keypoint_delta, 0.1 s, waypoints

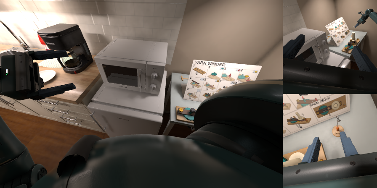R 605 422 288, 21 79 57, 94 0 -34, 46. L -223 160 238, 89 7 44, 39 38 -84, 110. Base. Head -28 49. Camera 1420, 0 75 66, 100 0 0

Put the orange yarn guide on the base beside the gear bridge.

R535562546514494507510494499 L500501500 B500500500 E501498
